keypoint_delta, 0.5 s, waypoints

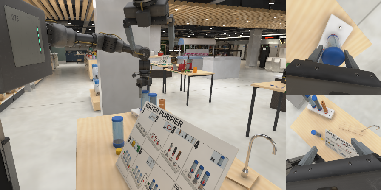R 26 -8 554, 16 86 48, 95 0 -30, 110. L 10 317 1182, 0 100 1, 67 0 74, 66. Base. Camera 480, 0 26 97, 100 0 0

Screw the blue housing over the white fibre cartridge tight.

R500500500500500500500500500 L499500500405500513594500486 B500500500
